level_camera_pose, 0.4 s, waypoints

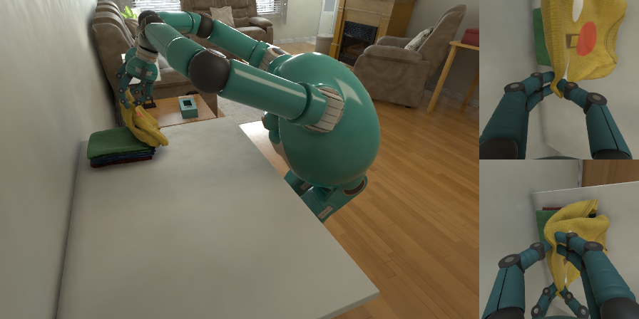R -380 352 953, -40 90 -17, 84 44 32, 1, tips 0 -19 144, 12 0 145, -12 0 146. L -338 352 836, -42 90 -13, 85 44 30, 1, tips 0 4 144, 12 -13 147, -12 -14 146. Base. Camera 555, 0 56 83, 100 0 0
R405588488460590483584544532001t500500500i500500500m500500500 L416588459458590487585544530001t500500500i500500500m500500500 B500500500

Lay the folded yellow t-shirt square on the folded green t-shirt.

R384604480455587481582549531000t500518492i500487493m500484492 L395604450453587485582549529000t500480488i500517493m500517493
